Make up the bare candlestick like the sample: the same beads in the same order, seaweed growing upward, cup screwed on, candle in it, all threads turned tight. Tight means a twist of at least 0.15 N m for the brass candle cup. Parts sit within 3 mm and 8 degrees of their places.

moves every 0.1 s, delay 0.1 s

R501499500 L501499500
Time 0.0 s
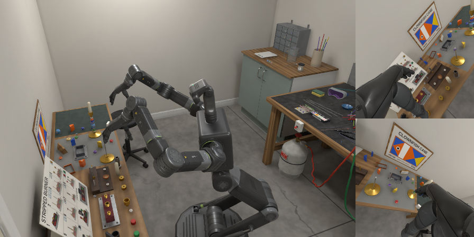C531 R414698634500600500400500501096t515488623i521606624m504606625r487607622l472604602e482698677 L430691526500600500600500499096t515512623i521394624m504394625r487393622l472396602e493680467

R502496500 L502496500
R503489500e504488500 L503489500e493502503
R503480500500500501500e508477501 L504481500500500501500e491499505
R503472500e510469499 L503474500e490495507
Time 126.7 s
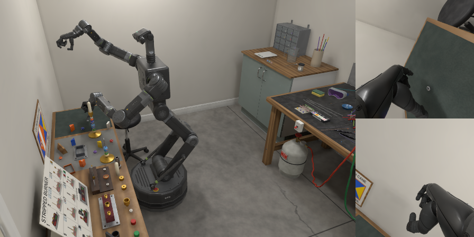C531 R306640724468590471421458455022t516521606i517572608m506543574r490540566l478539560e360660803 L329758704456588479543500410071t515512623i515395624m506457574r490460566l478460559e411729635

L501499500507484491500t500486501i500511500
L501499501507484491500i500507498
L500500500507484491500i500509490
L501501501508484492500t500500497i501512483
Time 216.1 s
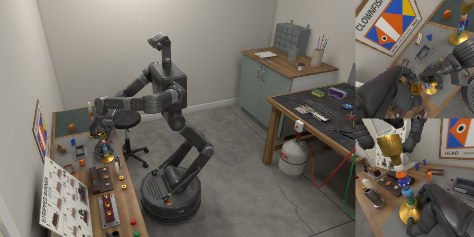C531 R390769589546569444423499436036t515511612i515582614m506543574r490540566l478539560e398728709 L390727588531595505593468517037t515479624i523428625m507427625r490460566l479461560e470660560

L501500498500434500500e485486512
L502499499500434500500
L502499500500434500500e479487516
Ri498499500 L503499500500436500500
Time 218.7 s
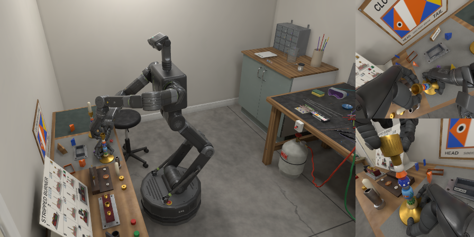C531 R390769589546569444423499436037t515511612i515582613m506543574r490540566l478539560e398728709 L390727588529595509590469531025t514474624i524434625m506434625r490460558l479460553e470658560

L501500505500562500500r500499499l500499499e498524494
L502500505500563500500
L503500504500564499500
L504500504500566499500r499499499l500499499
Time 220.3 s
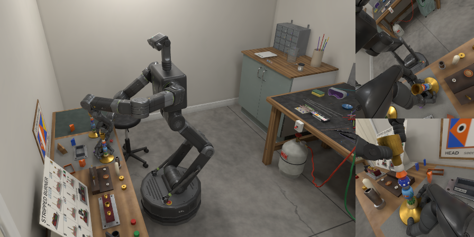C531 R390769589546569444423499436036t515512612i515583613m506543574r490540566l478539560e398728709 L391727589472595488413470461025t514475624i524434625m506435625r490458556l478458551e453671566

hold
L501499500499498500500t502492498i499504499m500503499r500499500
Lt501498500i500501500m500501500r500499500
L500499500500497500500t500501500i500499500m500499500r500501500
L500499501500493501500t500501500i500498500m500498500r500501500
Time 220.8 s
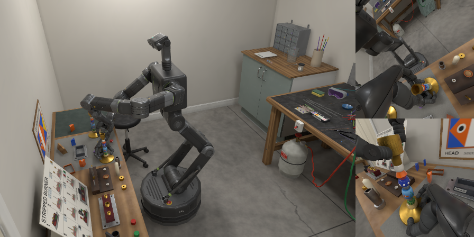C531 R390769589546569444423499436036t515512612i515582613m506543574r490540566l478539560e398728709 L391727589472595487413469460026t514476624i523434625m506435625r490457556l478458551e453671566

L499500501500475501500t500501500i500498500m500498500
L499500502500456500500t500502500i500497500m500498500e507501495
L498500503500442500500t501504500i500495500m500495500r500500502l500501501
L497499503500437500500t501502500m500495500r500500504l500501503e516497491
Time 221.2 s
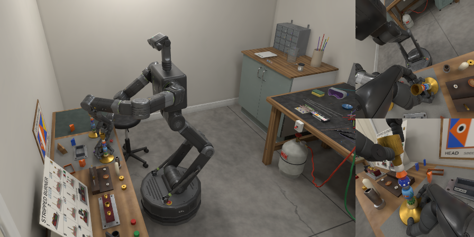C531 R390769589546569444423499436036t515512612i515582613m506543574r490540566l478539560e398728709 L391727588477595479429469436031t513477624i524431626m506432625r490458556l478458551e454671565

L496499503500434501500t501501500r500503504l500501504
L496498501500434501500r500501506l501502506e520493490
L496498500500435501500t501500500e522493490
L497499500500435500500m501500500r500499503l500500502e520491492
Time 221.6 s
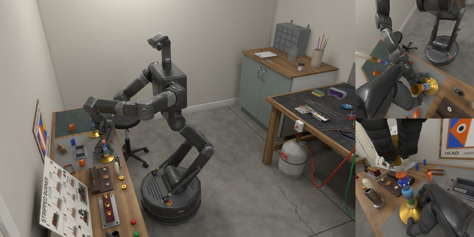C531 R390769589546569444423499436036t515511612i515582613m506543574r490540566l478539560e398728709 L391727589501595468503468405037t514480624i524427626m506427625r490460561l478460555e461670562

Ri499499501 L497499500501435500500r500500502l500500502
L497499499500435501500r500500502e518488495
L497499498500435501500
L498499498500436501500r500500501e509483501
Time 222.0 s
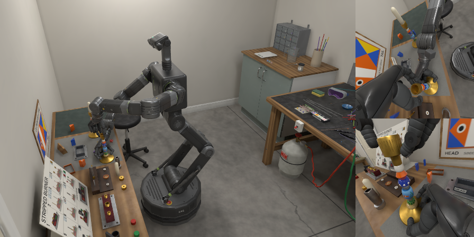C531 R390769589546569444423499436036t515511612i515582613m506543574r490540566l478539560e398728709 L390727588525595480574468441037t515480624i524427626m507427625r490460565l478460559e468666559

L499499498500437500500
L500499497500437500500
L501499498500437500500e495484507
L501499498500435500500
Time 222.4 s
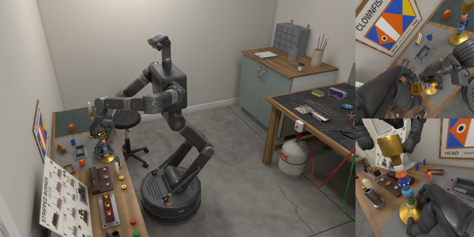C531 R390769589546569444423499436036t515512612i515582614m506543574r490540566l478539560e398728709 L390727588530595509591469527037t515480624i524427626m507427625r490460566l478460559e470659560

L501499498500435500500e486484512
L502500498500434500500
Ri498499501 L503499499499434500500
L503499500500436500500e479491515
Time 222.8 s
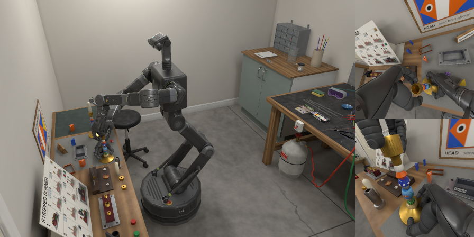C531 R390769589546569444423499436036t515512612i515582614m506543574r490540566l478539560e398728709 L391727588515595527548469582037t515480624i524427626m507427625r490460566l478460559e466655564

L502499501500454499500
L501499501500478499500
hold
hold
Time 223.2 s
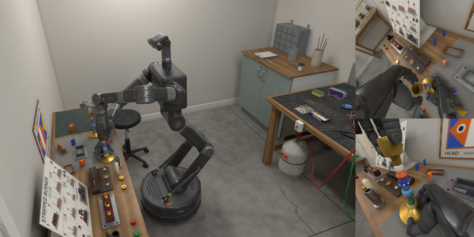C531 R390769589546569444423499436036t515511612i515582614m506543574r490540566l478539560e398728709 L391727588497595531490469594037t515480624i524427626m507427625r490460566l478460559e460652568

L499499501500500500500t500498500i500502500m500502500
Ri498500500 L499499501t500495500i500505500m500505500
Lt500495500i500505500m500505500
Lt500495500i500506500m500505500
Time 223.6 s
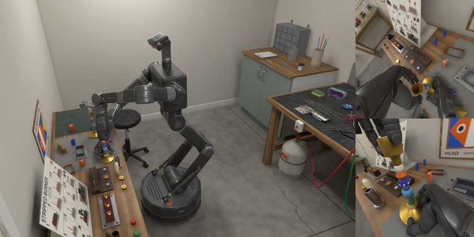C531 R390769589546569444423499436036t515512612i515583613m506543574r490540566l478539560e398728709 L391727588497595531489469594030t515476624i524431626m507431625r490460566l478460559e460652568

Lt500499500i500506500m500505500
Lt500501500i500501500m500505500
Lt500496499i500502499m500501499
Lt501491498i499504499m499502499r500500498l501500499
L500500501500502500500t501490498i499505499r500500497l501500497
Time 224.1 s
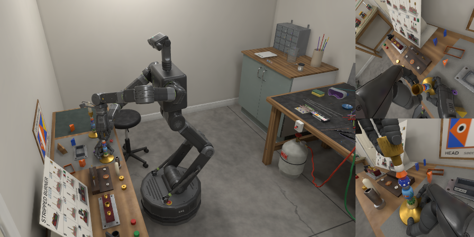C531 R390769589546569444423499436036t515512612i515583613m506543574r490540566l478539560e398728709 L391727588497595531489469594027t515476624i524433626m507434625r490460566l478460559e460652568

Rt496502500i498499501 L498499501500520500500m500503499
L497499501500543500500r500500497l501500498
L496499502500560500500t500491498r500500497l501500498e518507487
L497500503500565500500l500500498e519508487
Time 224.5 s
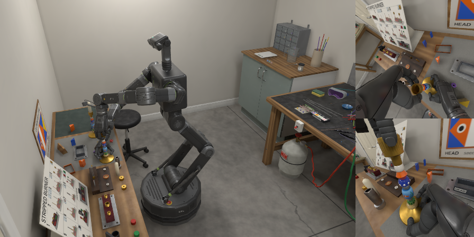C531 R390769589546569444423499436036t515512612i515583613m506543574r490540566l478539560e398728709 L391727588508595530524469592026t516474624i524433626m506434625r490460562l479460556e462654566

Ri499499501 L497499504500565500500i500506498m500504498r500500497l500500498
L497500504500565500500t500490498l500500498
L498500504500565500500t500489498i499507498m500506498r500499497l500499498e512514490
L499499505501564500500l500499498e508515492
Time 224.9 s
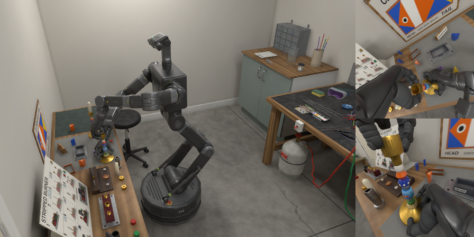C531 R390769589546569444423499436037t515511612i515582613m506543574r490540566l478539560e398728709 L390727588529595513586469541025t515474624i524434625m506434625r490460559l479460553e468658561

L500499505501563500500e504514494
L501500505501562500500t501489497r500499499l500499499e499515496
L502500504500563500500e493514499
L503500504500564500500e489515501
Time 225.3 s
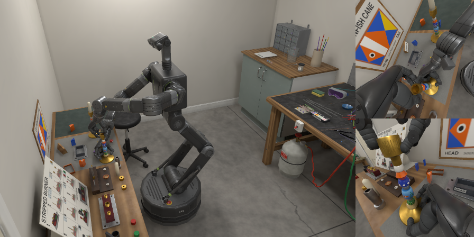C531 R390769589546569444423499436037t515511612i515582613m506543574r490540566l478539560e398728709 L390727588529595488587469463025t514474624i524434625m506434625r490459557l478459552e469663559

L503499503500565500500t502489497r499499499e486514503
L504499503500566500500t502492498i499505499m500504499l500500499
L504499502500566500500r500499499e479509508
Ri498500501 L504500501500566500500e478505510
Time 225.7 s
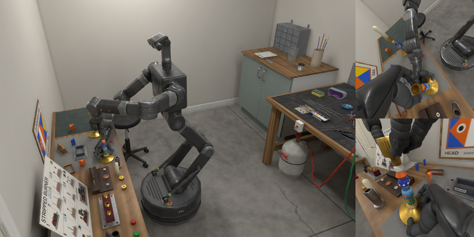C531 R390769589546569444423499436037t515511612i515582613m506543574r490540566l478539560e398728709 L390727589509595470528469409025t515474624i524434625m506434625r490458556l478458551e464669560

Rt496503500 L504500500500566500500r500499500l501500500e478502511
L504499499500566500500
L504499498499565500500
L503500498499565500500e485501509
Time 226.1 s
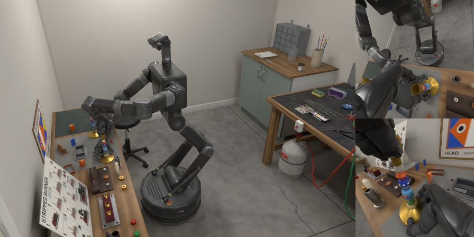C531 R390769589546569444423499436037t515511612i515582614m506543574r490540566l478539560e399727709 L391727589479595477439469427025t516474624i523434625m506434625r490457556l478458551e456671564

L502500498499550499500
L501499499499527499500
Lt499491498m500503499
hold
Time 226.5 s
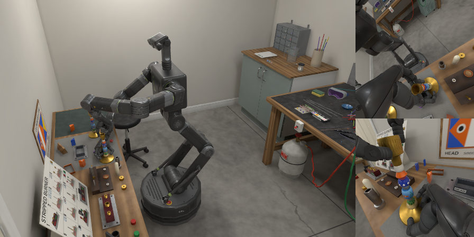C531 R390769589546569444423499436036t515512612i515582614m506543574r490540566l478539560e398728709 L391727589472595488413469461025t516475624i523434625m506435625r490457556l478458551e453671566

Lt499490498
Lt500492498i500504499m500503499
L500499501500499500500t500498500i500501500m500501500
Ri498500500 L500499501500498500500t500501500i500499500m500499500
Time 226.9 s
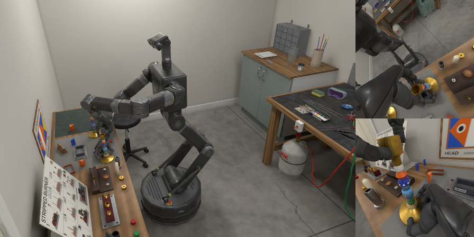C531 R390769589546569444423499436036t515512612i515582614m506543574r490540566l478539560e398728709 L391727588472595487413469461025t515475624i524434625m506434625r490457556l478458551e453671566

L500500501500497501500t500501500i500498500m500498500
L500500501500493501500t500502500i500498500m500498500
L500499501500476500500t501502500i500497500m500497500
L499499502500457500500t501504500i500496500m500496500e506498496
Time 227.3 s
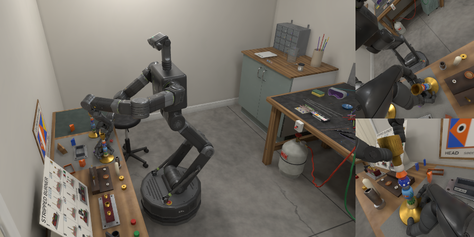C531 R390769589546569444423499436036t515512612i515583613m506543574r490540566l478539560e398728709 L391727588473595485417469455030t515477624i524432626m506432625r490457556l478458551e453671566

Rt496502500 L498499503500445500500t500503500i500496500m500495500r500501502l500501501
L497499503500441500500t500501500r500502503l500501504
L497499503500440500500r500503504l500501503e516498491
L496499501500439501500r500501506l501501505
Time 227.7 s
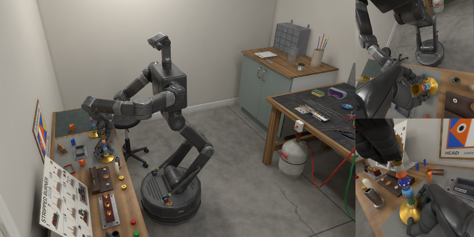C531 R390769589546569444423499436036t515512612i515583613m506543574r490540566l478539560e398728709 L391727589490595471468469411037t516480624i524427626m506427625r490459559l478459553e457671564

Ri498499501 L496499500500439501500l500500503e522493490
L497499500500439501500r500500504l500500503e521493491
L497499500500439500500
L498499499501440500500r500500502l500500501e517489495
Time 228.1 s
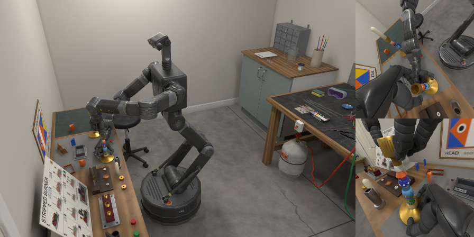C531 R390769589546569444423499436036t515512612i515583613m506543574r490540566l478539560e398728709 L390727588517595473552468421037t516479624i524427626m506427625r490460565l478460558e465668560

L498499499501440501500l500500501
L498499498500440501500r500500501
L499499498500439500500t499500500e507485501
L499499498500439500500l501501501
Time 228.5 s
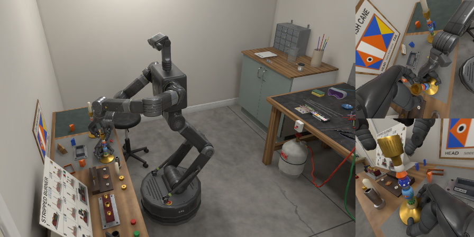C531 R390769589546569444423499436036t515512612i515582613m506543574r490540566l478539560e398728709 L390727588530595491591469473037t516479624i524427626m506427625r490460566l478460558e470664559

L500499498500439500500
L500499498500439500500e493485508
L501499498500439500500
Ri498499501 L501499498500439500500e486485512
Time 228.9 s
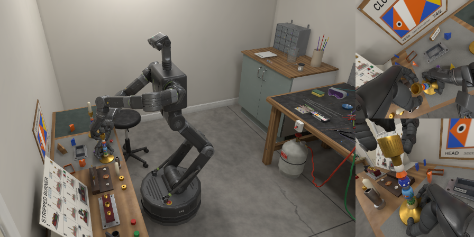C531 R390769589546569444423499436036t515512612i515582613m506543574r490540566l478539560e398728709 L390727588527595516582469549037t515479624i524427626m506427625r490460566l479461559e469659560

L502499499500439500500
L502499499499439500500
L503499500500439499500e480492514
L503500501500439499500
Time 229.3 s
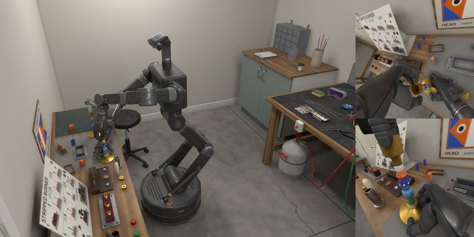C531 R390769589546569444423498436036t515511612i515582614m506543574r490540566l478539560e398728709 L391727588506595530521469593037t515479624i524427626m506427625r490460566l479461559e464654565

L503499501500439500500e481494514
L503500502500445500500
L502499502500464500500
hold
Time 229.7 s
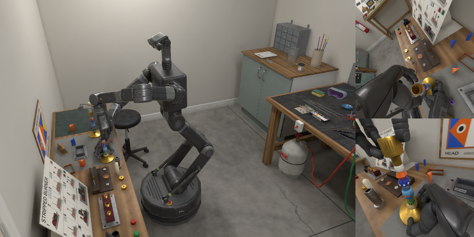C531 R390769589546569444423498436036t515511612i515582614m506543574r490540566l478539560e398728709 L391727588483595527450469581037t515479624i524427626m506427625r490460566l479461559e457652570

hold
Ri499500501
Li500501500
Lt500495500i500506500m500505500
hold
Lt500495500i500506500m500505500
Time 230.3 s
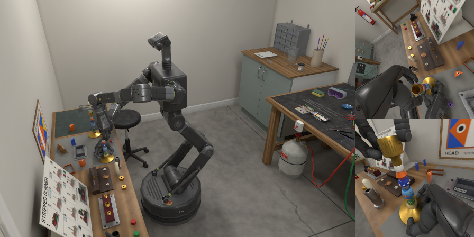C531 R390769589546569444423499436036t515511612i515582614m506543574r490540566l478539560e398728709 L391727588482595526445469578035t515478624i524429626m506428625r490460566l479461559e456652570

Lt500499500m500505500
Lt500501500i500501500m500505500
Ri498500501 Lm500505500
Lt501493499i499505499m500502499
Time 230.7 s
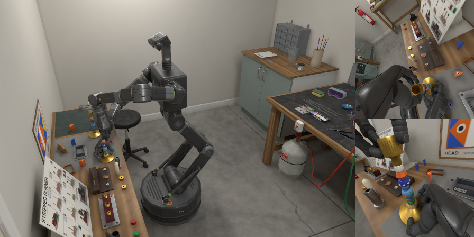C531 R390769589546569444423499436036t515511612i515582614m506543574r490540566l478539560e398728709 L391727588482595526445469578028t515477625i524433626m506434626r490460566l479461559e456652570

Lt501485497i499509498m500505498r500500497l500500498
Lt501483496i499510498m500506497
Li499509497m500507497r500500497l501500497
Lt502484496i498510497m500508497r500500497
L499499501500502500500t502483496r500500497l501499498
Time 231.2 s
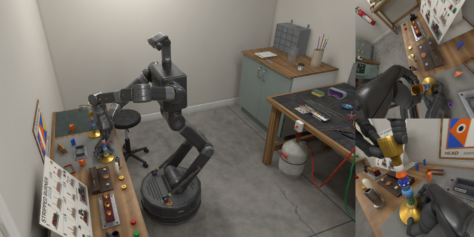C531 R390769589546569444423499436036t515511612i515582614m506543574r490540566l478539560e398728709 L391727588482595525445469578025t515474624i524434626m506435625r490460563l479461557e456652570

L498499500500516500500r500500497l500500498
Ri498500500 L497499500500538500500t502482495i499510497m500508497r500500497l500500498e511500493
L496499500500555500500t502481494i498512497m500509496l500500498
L496499500500562500500t502479494m500510496r500499497l500499498e518503488
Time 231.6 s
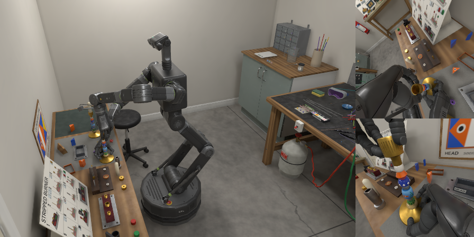C531 R390769589546569444423499436036t515512612i515583613m506543574r490540566l478539560e398728709 L391727588491595530472469591024t515474624i524434626m506435625r490460559l479460554e459652568

Rt496501501 L495499501500565500500t501479494l500499498e521505486
Ri498499501 L496499502501565500500i498513496e520508486
L496499503501565500500m500511496r499499499l500499499e521511485
L497499504501564501500e517513487
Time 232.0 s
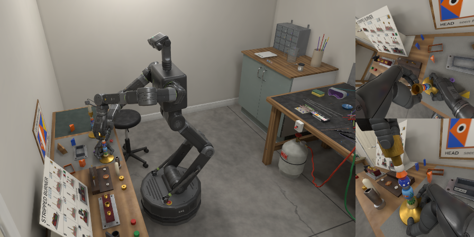C531 R390769589546569444423499436036t515512612i515583613m506543574r490540566l478539560e398728709 L391727588515595527542469585024t516474624i524434626m506435625r490459557l479459552e464654564

L498499505500565501500r500498499l500499499e513515489
L499499506500563500500e510514491
L500499506500562500500e505516493
L501499506501562499500e501515495
